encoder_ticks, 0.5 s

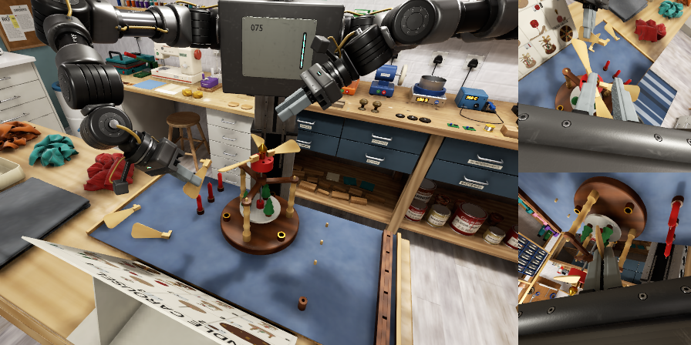R joints 101 35 -119 89 -38 45 -3, 529 -154 208, -28 63 -73, -41 -76 -50, 1. L joints 111 41 -102 134 -31 -4 -68, 431 36 351, 17 -77 -62, -97 -25 5, 21. Torso joints 828. Camera 990 40 587, -80 -8 -59, -12 99 3
3201,2447,693,3064,1611,2560,2018,1,3307,2514,888,3572,1697,2007,1276,21,828

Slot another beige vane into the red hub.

3171,2564,769,3159,1762,2683,1809,0,3335,2390,893,3567,1670,1945,960,21,827
